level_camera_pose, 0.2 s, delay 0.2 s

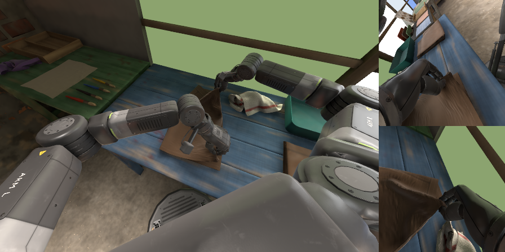R 171 457 533, 0 100 0, -41 0 91, 0, tips 17 49 120, 24 59 126, 4 54 123, -13 52 122, -27 54 109. L 106 464 194, 0 100 0, -96 0 26, 0, tips 18 -49 120, 16 -61 125, 4 -57 123, -13 -55 121, -28 -56 109. Base. Head -22 52. Camera 1334, 2 83 56, 100 -2 0
R543614383500600500459500591000t500500500i500500500m500500500r500500500l500500500 L526616299500600500404500526000t500500500i500500500m500500500r500500500l500500500 B500500500 E500500

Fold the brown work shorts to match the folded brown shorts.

R536601390500600500452500588000t504526484i495475489m500495497 L520605301t503476485i503523490m501506497
